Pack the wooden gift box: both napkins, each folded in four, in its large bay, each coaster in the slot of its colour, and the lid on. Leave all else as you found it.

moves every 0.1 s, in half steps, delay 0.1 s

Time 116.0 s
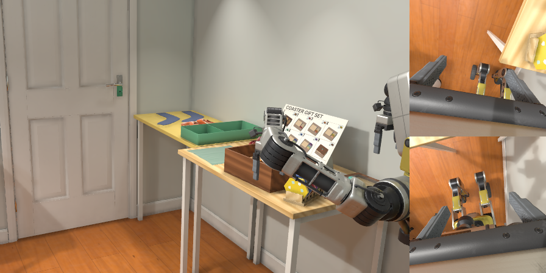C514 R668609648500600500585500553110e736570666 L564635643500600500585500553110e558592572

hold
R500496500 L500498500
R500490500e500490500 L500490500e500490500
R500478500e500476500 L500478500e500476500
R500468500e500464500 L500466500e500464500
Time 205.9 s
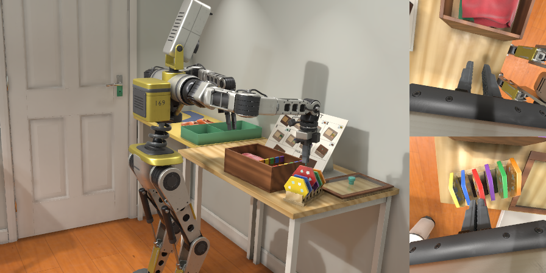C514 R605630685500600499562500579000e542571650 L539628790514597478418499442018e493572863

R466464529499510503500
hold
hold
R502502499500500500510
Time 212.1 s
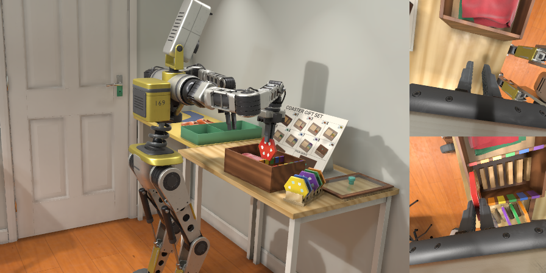C514 R572621713494600496581507558009e542571651 L539628790514597478418499442018e493572863

R496546501
R498570501
R500580500
R500576500
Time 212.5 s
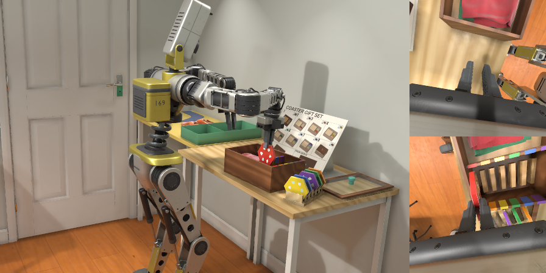C514 R571632713494600496581507558009e543572651 L539628790514597478418499442018e493572863

R500562500
R500552500
R500546500
R500536500
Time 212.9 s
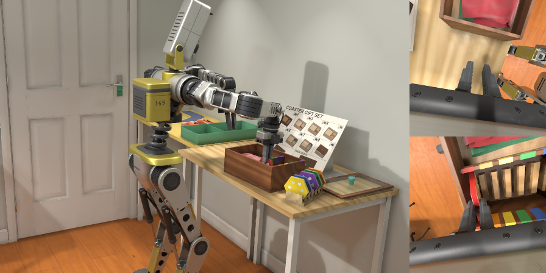C514 R571646713494600496581507558009e544574652 L539628790514597478418499442018e493572863

R500524500
R500512500
hold
hold
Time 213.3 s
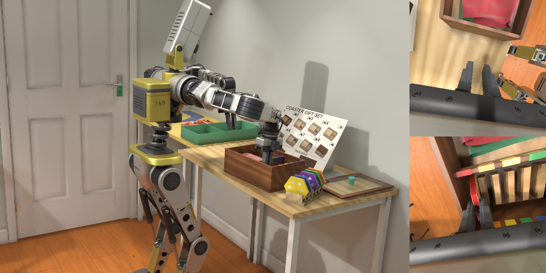C514 R571650713494600496581507558009e545575652 L539628790514597478418499442018e493572863

hold
R500498500500500500507
hold
R501500502500500500510
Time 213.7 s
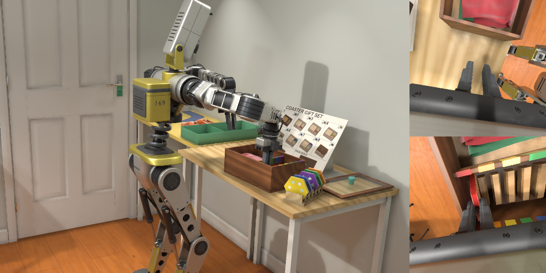C514 R571650713494600496581507558009e545575652 L539628790514597478418499442018e493572863

R501500502500500500506
hold
hold
R502486499
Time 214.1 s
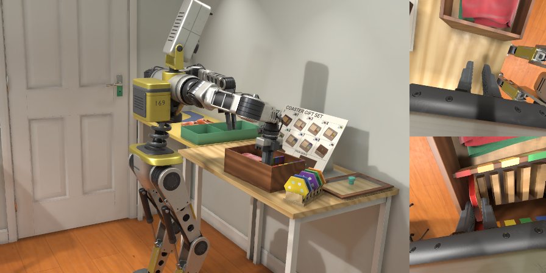C514 R571650713494600496581507558016e545576653 L539628790514597478418499442018e493572863

R503462501
R511444500500498500500
R526442495502496499500
R555458487502490499500
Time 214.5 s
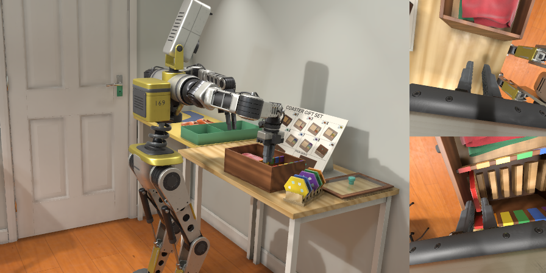C514 R573642713494600496581507558016e544574652 L539628790514597478418499442018e493572863

R588480480501484497500
R610496476503480497503
R618498474503480497500
R618498474502480495500e536524530
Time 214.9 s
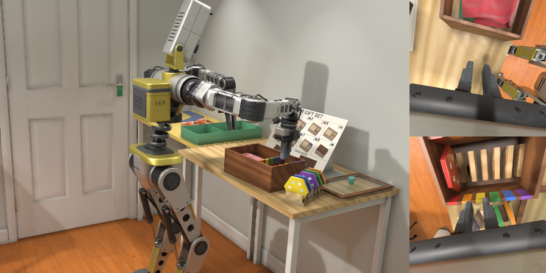C514 R592638709496600498574504568019e547577654 L539628790514597478418499442018e493572863

R618498474502480495500e542524541
R604498476502482495500
R576500482502486495500
R549498489501490496503
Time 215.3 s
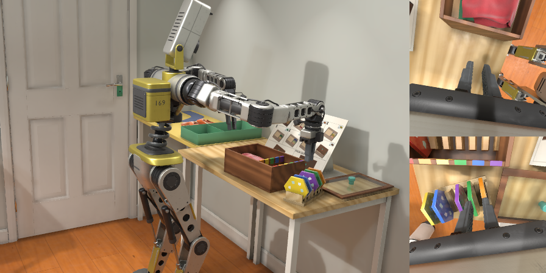C514 R615637704498600500564501577019e555583662 L539628790514597478418499442018e493572863

R521500495
hold
hold
hold
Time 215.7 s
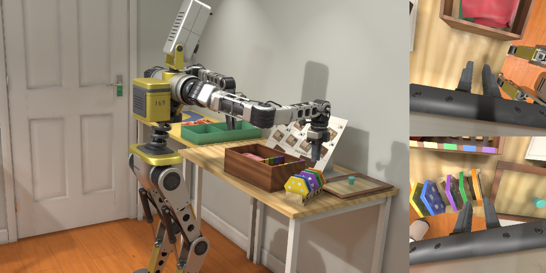C514 R619637703500600500561500579022e558584665 L539628790514597478418499442018e493572863

hold
hold
R502514499
R502528499500502500500
R503540501
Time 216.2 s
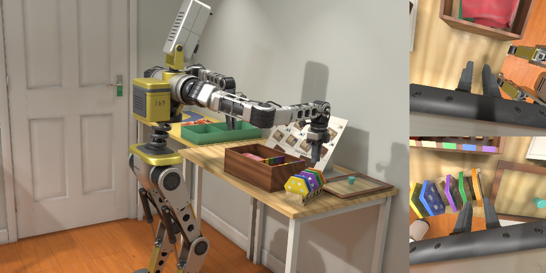C514 R619640703500600500562500579022e558585665 L539628790514597478418499442018e493572863

R503544501
R502542499
R500536500
R500522500
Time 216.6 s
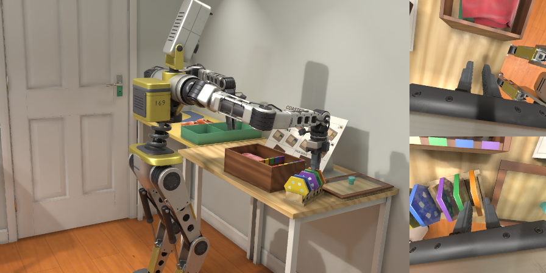C514 R620648703500600500562501578022e558587666 L539628790514597478418499442018e493572863

hold
hold
R500498500500500500493
hold
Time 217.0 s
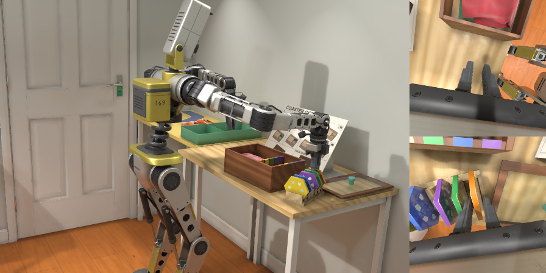C514 R620650703500600500562500578017e558588666 L539628790514597478418499442018e493572863

R500500500500500500486
hold
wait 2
R500486500
R500466500
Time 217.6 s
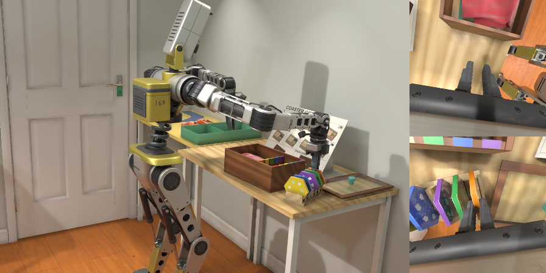C514 R620649703500600500562501578009e558587666 L539628790514597478418499442018e493572863

R500434500
R500408500
R500388500
R492386503500502500500
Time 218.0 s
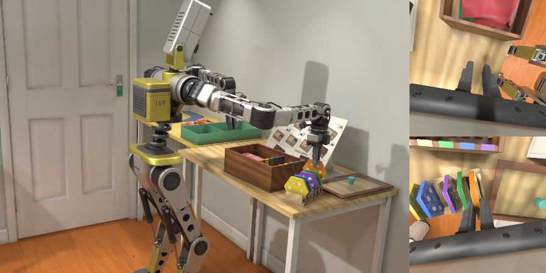C514 R620634703500600500562500578009e558583666 L539628790514597478418499442018e493572863

R457418515500508500500
R418462526500514500500
R391492534500520500500
R380504538501522502500
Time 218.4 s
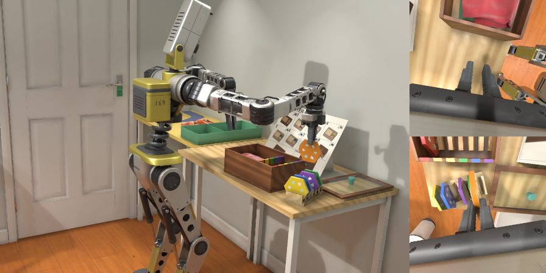C514 R608619706501600499568500574009e553579659 L539628790514597478418499442018e493572863

R377508541501524504500
R380508540501524504500
R401508532501518502500
R428506523501512502500
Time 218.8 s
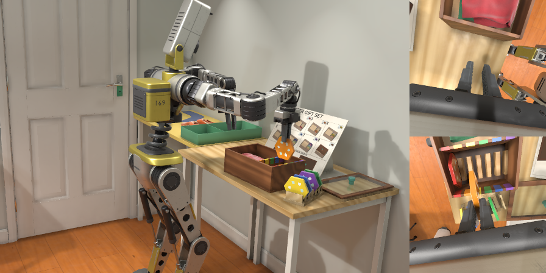C514 R586620714501600499578500563009e547575654 L539628790514597478418499443018e493572863

R462504511501508502500
R487502505
hold
hold
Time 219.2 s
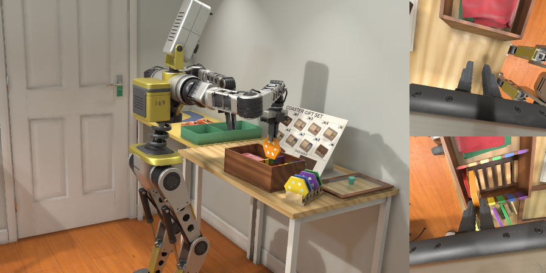C514 R576621717500600500582500558009e545573652 L539628790514597478418499442018e493572863

R500522500
R500548500
R498570501
R500580500
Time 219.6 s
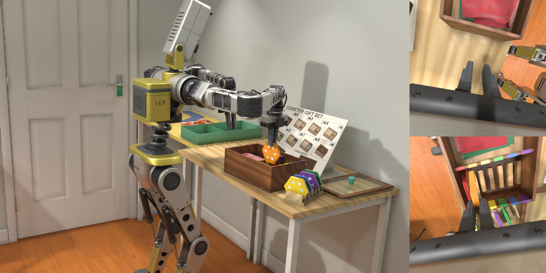C514 R576630717500600500582500558009e544573652 L539628790514597478418499442018e493572863

R500574500
R500562500
R500552500
R500546500
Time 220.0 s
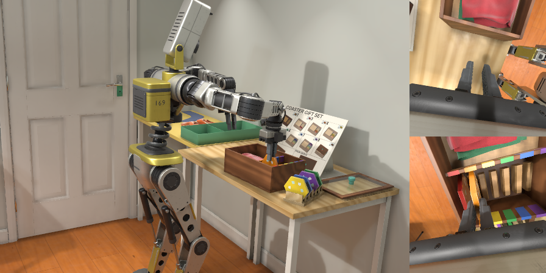C514 R576644717500600500582500558009e545576653 L539628790514597478418499442018e493572863

R498536501
R498524501
R500512500
hold
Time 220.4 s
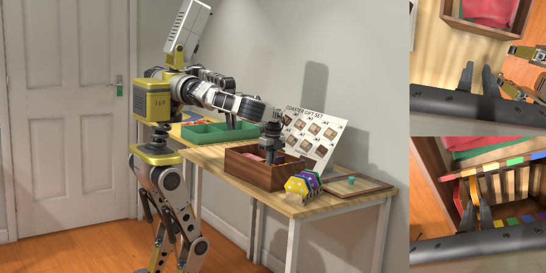C514 R576650717500600500582500558009e546577653 L539628790514597478418499442018e493572863

hold
hold
R500498500500500500507
hold
R500500500500500500510
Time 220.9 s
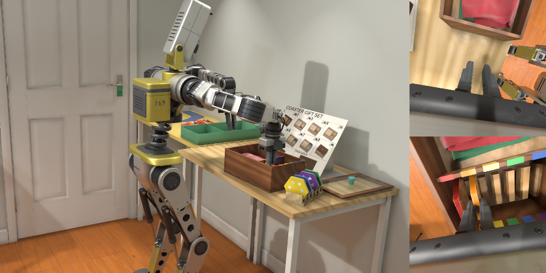C514 R576650717500600500582500558009e546577654 L539628790514597478418499442018e493572863

R500500500500500500506
hold
hold
R500486500
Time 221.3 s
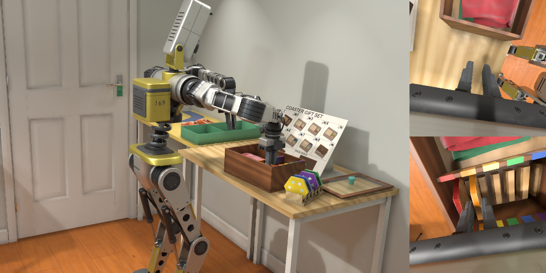C514 R576650717500600500582500558015e546577654 L539628790514597478418499442018e493572863

R500462500
R504446492500498500500
R509444478500496500500
R521456452500492500500
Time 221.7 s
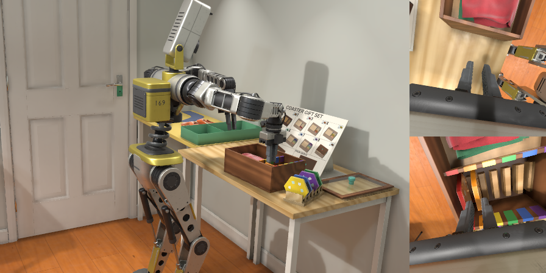C514 R577642716500600500581500558015e545575653 L539628790514597478418499442018e493572863

R537478419500486500500e457462475
R547494399500480500503e453464476
R550498394500480500500e459474480
R550498394500480500500
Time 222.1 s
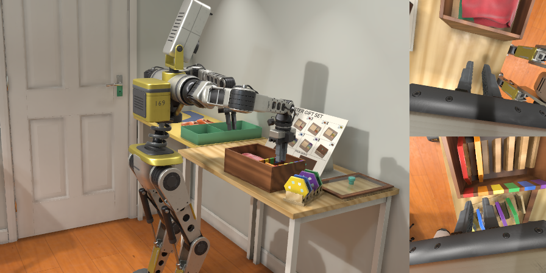C514 R586637695500600500573500568018e535566647 L539628790514597478418499442018e493572863

R550496394500480500500
R543498405500482500503
R532498427500486500500
R521500457498490501500
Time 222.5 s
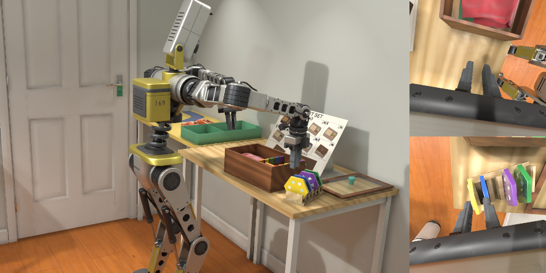C514 R595637676500600501564500577021e532564646 L539628790514597478418499442018e493572863

R509500482
R501500497499498498500
hold
R500500500
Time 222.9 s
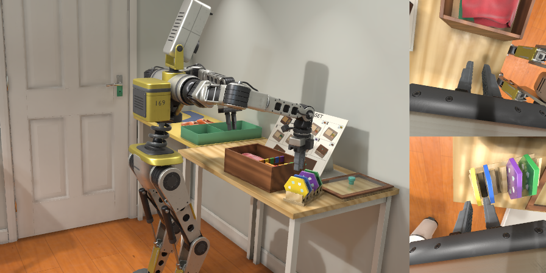C514 R596637673500600500562500578021e532564646 L539628790514597478418499442018e493572863

R500508500
R500520500
R500534500
R500544500500498500500
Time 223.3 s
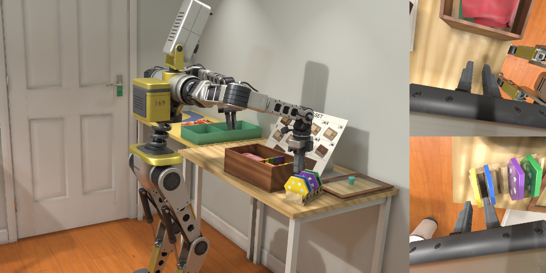C514 R596640673500600500562500578021e532564646 L539628790514597478418499442018e493572863

R500544500
R500540500
R500528500
R500512500
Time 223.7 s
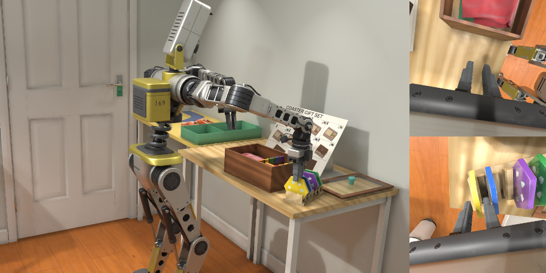C514 R596649673500600500561500579021e535566647 L539628790514597478418499442018e493572863

hold
hold
R500500500500500500493
hold
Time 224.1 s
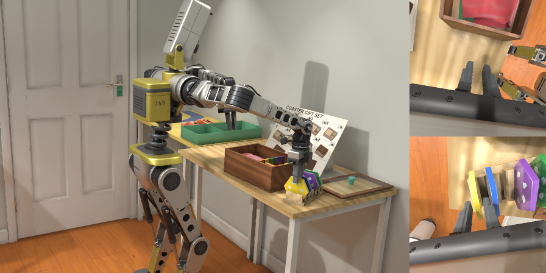C514 R596649673500600500561500579021e535566647 L539628790514597478418499442018e493572863

hold
hold
R500500500500500500486
hold
hold
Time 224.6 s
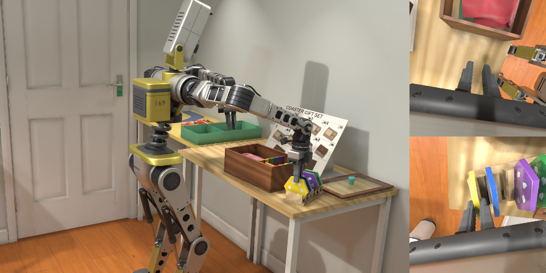C514 R596649673500600500561500579009e535566647 L539628790514597478418499442018e493572863

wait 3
R500484500
R500464500
R500430500
R500402500
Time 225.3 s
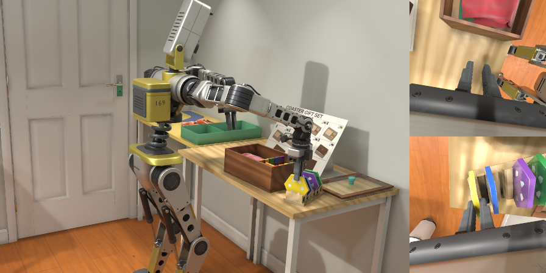C514 R596646673500600500561500579009e534565647 L539628790514597478418499442018e493572863

R499382503
R496384514500502500500
R484424552500510500500
R472472595501518502500
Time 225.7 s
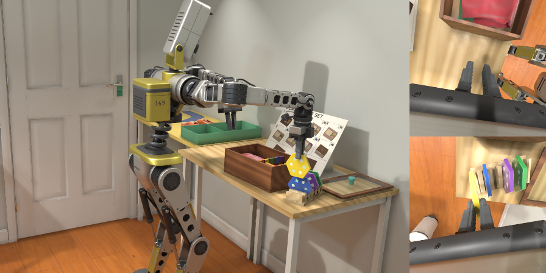C514 R596623674500600500562500579009e530562645 L539628790514597478418499442018e493572863

R466500622501520502500
R464506629500522500500
R463508630500524500500
R463508625501524502500
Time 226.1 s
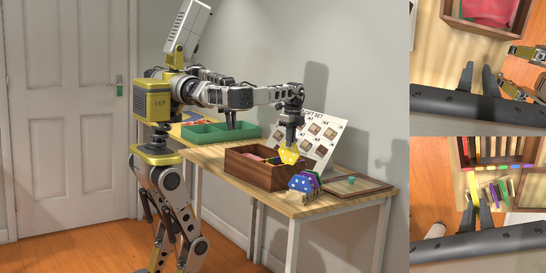C514 R589620698500600500572500569009e537567648 L539628790514597478418499442018e493572863

R470506602501518502500
R479504573502512499500
R489500540502508499500
hold
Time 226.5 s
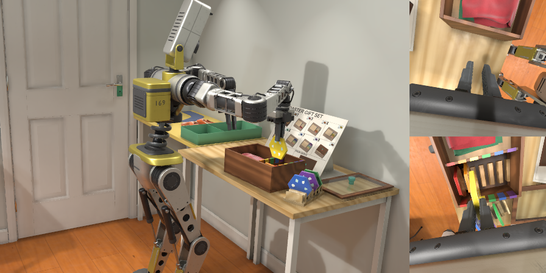C514 R582621720500600500581500558009e551578657 L539628790514597478418499442018e493572863

R500500500
hold
hold
hold
